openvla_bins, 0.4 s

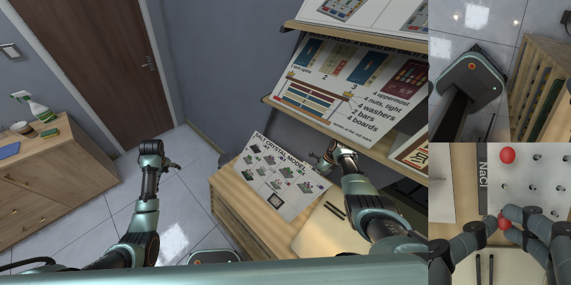R 554 176 799, 0 66 76, 70 -54 47, 4, tips 0 -10 145, 12 11 147, -12 11 146. L -232 176 713, 0 66 75, 65 -57 50, 126, tips 0 75 145, 12 -74 147, -12 -74 147. Base. Camera 1618, 0 -65 -76

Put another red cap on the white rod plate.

128 134 136 128 128 128 0 128 128 128 128 128 128 128 128 128 128 128 128 128 128 128 255 128 128 128 128 128 128 128 128 128 128 128 128
